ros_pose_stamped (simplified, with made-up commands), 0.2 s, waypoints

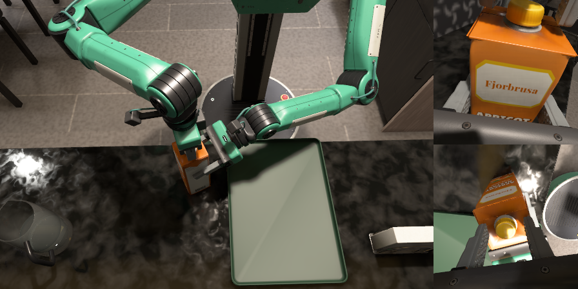R 623 -260 241, 0 2 -100, -96 -29 0, 46. L 623 -259 144, 39 -87 -30, -91 -41 0, 68. Camera 943 -196 867, -46 0 -89, 2 100 -1
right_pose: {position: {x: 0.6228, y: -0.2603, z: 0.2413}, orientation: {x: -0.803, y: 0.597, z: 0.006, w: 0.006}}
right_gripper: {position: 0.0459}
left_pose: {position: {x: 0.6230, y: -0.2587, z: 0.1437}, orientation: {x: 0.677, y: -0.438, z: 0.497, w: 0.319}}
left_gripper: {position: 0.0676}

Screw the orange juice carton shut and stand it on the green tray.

right_pose: {position: {x: 0.6232, y: -0.2597, z: 0.2560}, orientation: {x: -0.803, y: 0.596, z: 0.005, w: 0.006}}
left_pose: {position: {x: 0.6226, y: -0.2585, z: 0.1435}, orientation: {x: 0.677, y: -0.439, z: 0.498, w: 0.319}}
left_gripper: {position: 0.0622}
